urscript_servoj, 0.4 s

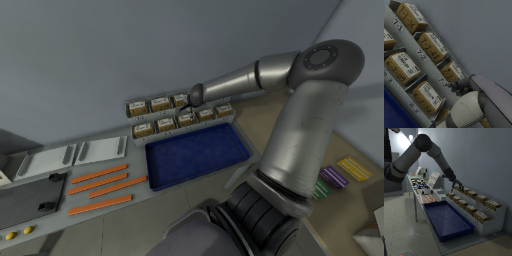R joints 153 40 10 114 -101 -32 75, 518 -242 236, 0 -1 -100, 99 -16 0, 81, tips 13 -10 103, 18 89 104, 3 90 105, -11 90 103. Torso joints 820. Base. Head -29 52. Camera 116 -38 686, 54 -30 -79, -49 -87 0
servoj([2.6645, 0.7023, 0.1813, 1.9961, -1.7576, -0.5518, 1.3011])
rq_move(0)
set_thumb([0.013, -0.010, 0.103])
set_index([0.018, 0.089, 0.104])
set_middle([0.003, 0.090, 0.105])
set_ring([-0.011, 0.090, 0.103])
set_torso([0.820])
set_base([0.000, 0.000, 0.0000])
set_head([-0.5068, 0.9071])

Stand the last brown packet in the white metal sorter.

servoj([2.8305, 0.8426, 0.0436, 2.3696, -2.1434, -0.6914, 1.6376])
set_middle([0.003, 0.089, 0.105])
set_torso([0.821])
